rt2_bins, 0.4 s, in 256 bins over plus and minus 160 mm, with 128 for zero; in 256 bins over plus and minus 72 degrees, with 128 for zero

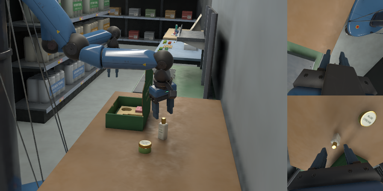R 629 -232 117, 7 24 -97, -85 -50 -18, 55. L 376 302 119, 0 -2 -100, -100 -8 0, 31. Base. Camera 557 -1426 573, 0 95 -31, 100 2 4

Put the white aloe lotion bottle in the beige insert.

0 115 114 123 160 139 79 102 128 128 128 128 128 128 170 128 128 128
